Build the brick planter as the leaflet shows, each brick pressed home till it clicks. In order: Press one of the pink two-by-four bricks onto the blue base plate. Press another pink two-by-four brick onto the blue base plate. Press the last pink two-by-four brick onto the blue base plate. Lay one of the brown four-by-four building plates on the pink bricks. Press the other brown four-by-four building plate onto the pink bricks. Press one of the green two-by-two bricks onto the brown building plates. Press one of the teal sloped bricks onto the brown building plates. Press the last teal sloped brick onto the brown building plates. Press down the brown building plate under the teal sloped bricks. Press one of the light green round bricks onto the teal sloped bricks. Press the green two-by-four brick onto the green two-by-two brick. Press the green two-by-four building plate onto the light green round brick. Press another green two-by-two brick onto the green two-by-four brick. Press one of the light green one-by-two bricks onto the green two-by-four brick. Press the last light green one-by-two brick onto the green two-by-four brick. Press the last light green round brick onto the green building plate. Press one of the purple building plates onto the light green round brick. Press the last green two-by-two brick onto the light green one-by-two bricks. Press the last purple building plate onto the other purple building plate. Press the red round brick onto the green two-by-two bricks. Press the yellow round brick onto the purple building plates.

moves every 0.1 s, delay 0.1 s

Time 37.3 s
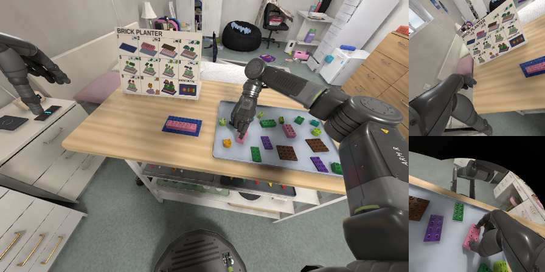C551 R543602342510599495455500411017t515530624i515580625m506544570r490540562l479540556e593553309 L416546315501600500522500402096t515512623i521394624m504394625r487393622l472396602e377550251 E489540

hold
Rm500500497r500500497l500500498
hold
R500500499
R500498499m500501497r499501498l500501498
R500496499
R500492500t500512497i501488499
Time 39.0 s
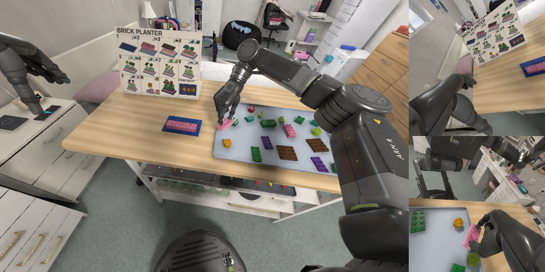C551 R522590348508599492424501435017t515530624i515580625m506545566r490542558l478541553e584548312 L416546314501600500522500402096t515512623i521394624m504394625r487393622l472396602e377549251 E489540

R460497511501519500500t501511497i501489498m500500498r500501498l500500499
R460497510501519500500t501512497i501488499l500500498
R460498510501520500500t501514496i501486498m500500498
R461499510501520501500l500501499
R461501510501520501500r500500499e479497505
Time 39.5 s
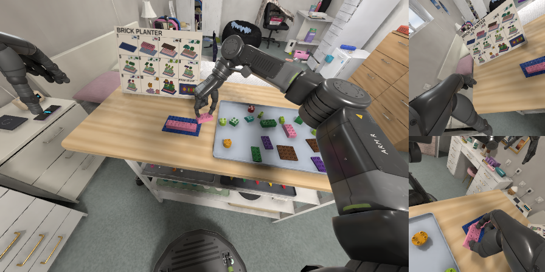C551 R502588353505599490407501464017t515530624i515580625m507545564r490543557l478541551e574547315 L416546314501600500522500402096t515512623i521394624m504394625r487393622l472396602e377549251 E489540

R461502510500519501500e478496503
R461503510501519500500
R462505510501519500500
R467506508501517500500
R473507507501515501500
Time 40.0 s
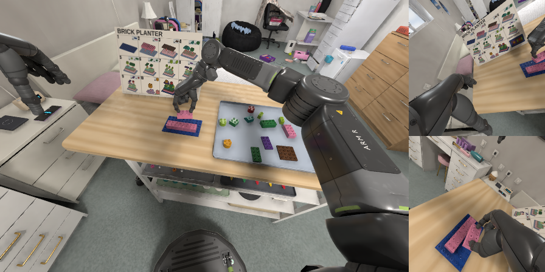C551 R482591358502599489400501496017t515530624i514580625m507545563r490543556l478542551e563546316 L416546315501600500522500402096t515512623i521394624m504394625r487393622l472396602e377550251 E489540

R483508504501511501500
R490508501500507501500
R497505500500504500500t500509498i501490499
Rt500506499i501494500
R501499499501500500500m500500501r500500501l501499501
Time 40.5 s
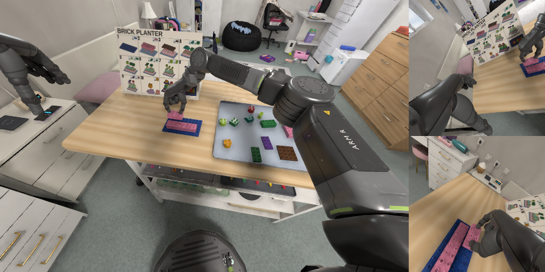C551 R473594360499599489401501513017t515530624i514580625m507545563r490543556l478542551e559547317 L416546315501600500522500402096t515512623i521394624m504394625r487393622l472396602e377550251 E489540

Rm500500502r500499502l501499502
Ri501494499
hold
hold
R502499500
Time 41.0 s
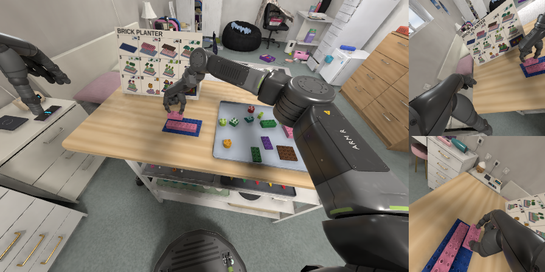C551 R473594360499599490401501513017t515530625i515580625m507545565r490542558l479541553e559547317 L416546315501600500522500402096t515512623i521394624m504394625r487393622l472396602e377550251 E489540

hold
R502499499
hold
hold
hold
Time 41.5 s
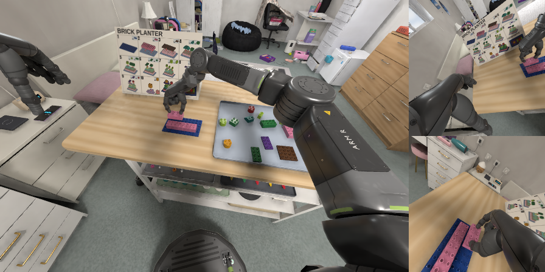C551 R473595360499599490401501513017t515530625i515580625m506545565r490542558l479541553e559547317 L416546315501600500522500402096t515512623i521394624m504394625r487393622l472396602e377550251 E489540

R502499499500501500500
R503501499500502500500
R503505499500502500500
R502508499
R501510499e498503500
R500510499
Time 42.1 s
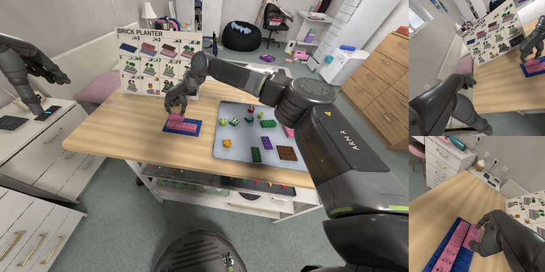C551 R474597360499599489401501516017t515530625i515580625m506545565r490542558l479541553e560548317 L416546315501600500522500402096t515512623i521394624m504394625r487393622l472396602e377550251 E489540

R500507498
R501504496
R501501497
R501502498
R501505499500500499500
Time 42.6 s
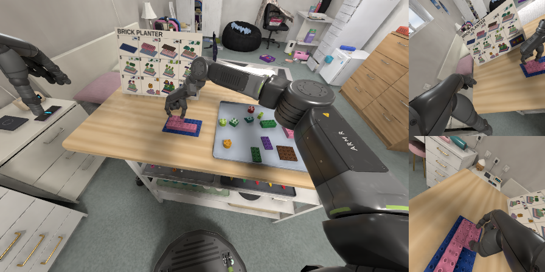C550 R474600359499599489401501515017t515530625i515580625m507545565r490542558l479541553e560549317 L416546315501600500522500402096t515512623i521394624m504394625r487393622l472396602e377550251 E489540

R501508499
R500513499499500498500t501507498i501492500m500500501
R501517499499500497500t501509497i501491499m500500499
R501518499t501511497i501490499r499501499l500500499
Rt501512497i501489499r499501498
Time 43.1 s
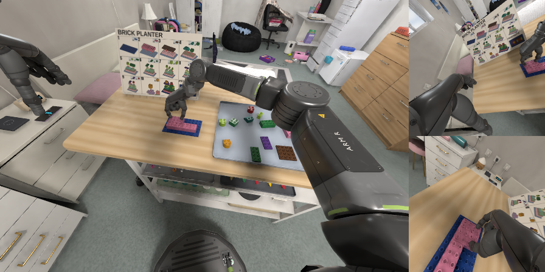C550 R473602361501599490401502516018t515529625i515579625m506545565r490542558l479541553e558550318 L415547315501600500522500402096t515512623i521394624m504394625r487393622l472396602e377550252 E489540

Rt501514496i501488499m500500499l500501499
Rt501515496l500501499
hold
R502510498499499499500t501513497i501489499
R503502498500500501500t500503499i500493500m500499504r500500503l500500502
R503498498t500492500i500497500m500499509r501497505l501497505
R502496498500500501500t500488500i500499500m500500508r500498505l501496506
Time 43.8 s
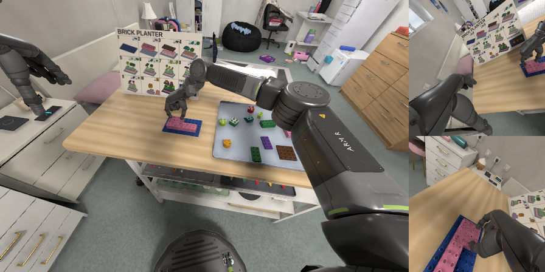C550 R473602360500599490401501516018t515529624i515579625m507544565r490543558l478542552e559551317 L416547315501600500522500402096t515512623i521394624m504394625r487393622l472396602e377550251 E489540

R502493498t500486500i500499500m500500506r500499503l501498506
R502489498m500500503r500500502
R509485498500503500500t500497500r500500502e509489499
R522485497500508500500r500500502l500500501e525486497
R539486496500513500500r500500502e544485493
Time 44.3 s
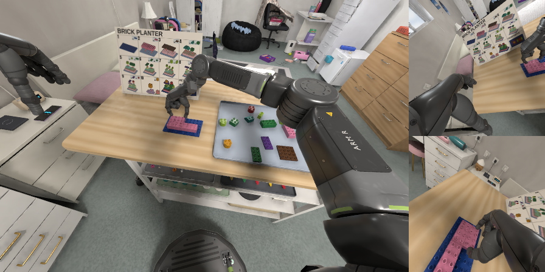C551 R475597359499599489402501518030t515515624i515577625m507543574r490541563l479539559e561548317 L416546314501600500522500402096t515512623i521394624m504394625r487393622l472396602e378549251 E489540

R551489494500516500500t500501500r500500502e554486488
R558492494500518500500r500500502e558488483
R560494494500519500500e556489479
R559496494500519500500e554491475
R559496493500519500500e550494473
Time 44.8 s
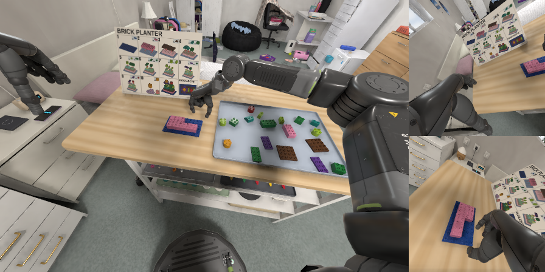C551 R501593358496599491411501545029t515516624i515577625m507543574r490541566l478539559e587541311 L416546315501600500522500402096t515512623i521394624m504394625r487393622l472396602e377550251 E489540

R559497493499519500500e546495471
R559497494500518500500
R559499493500518500500
R559499493500519500500
R558499493499519500500
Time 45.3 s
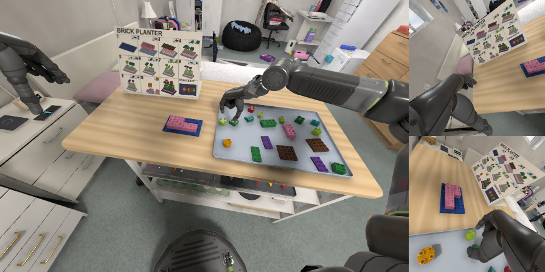C551 R530592355492599493430500572029t515516624i515577625m507543574r490541566l478539559e611539296 L416546314501600500522500402096t515512623i521394624m504394625r487393622l472396602e377549251 E489540

R558499494500518499500e530506465
R559501494500518499500e528506463
R558501493500519500500
R558501493499519500500
R558502493499519499500
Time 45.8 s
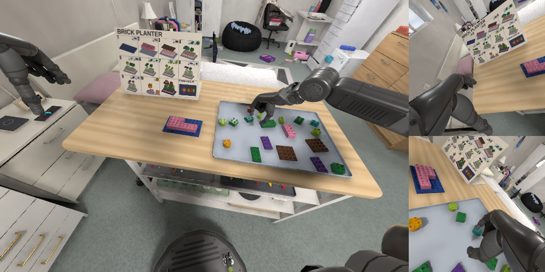C550 R559593353490599496457500590029t515516624i515577625m507543574r490541566l478539559e627543278 L416546315501600500522500402096t515512623i521394624m504394625r487393622l472396602e377550251 E489540

R557503494500518499500
R558504494500519500500
R553505494500517500500
R547506494500515500500
R536507495500512499500
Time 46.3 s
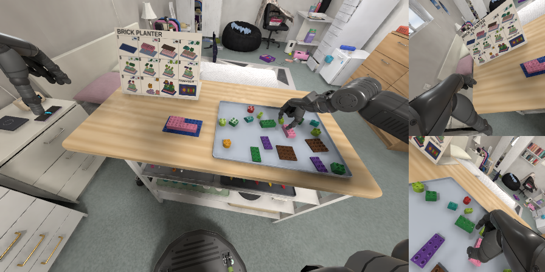C550 R586595351489599498486500599029t515516624i515577625m507543574r490541566l478539559e635550261 L415546315501600500522500402096t515512623i521394624m504394625r487393622l472396602e377550251 E489540

R524507497500509499500
R513505498500505499500
hold
hold
R499499499
